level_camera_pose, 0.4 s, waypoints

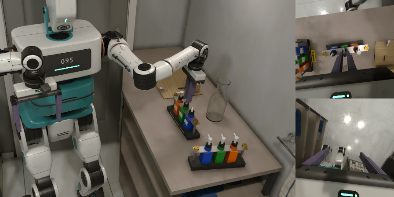R -299 832 956, 0 100 0, -87 0 -49, 128. L 279 937 1323, -2 100 -1, -36 1 93, 16. Base. Camera 1088, 6 58 81, 100 -10 0
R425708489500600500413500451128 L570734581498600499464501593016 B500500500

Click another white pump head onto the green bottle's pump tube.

R426708489500600500413500451128 L570737581497600499464500593031
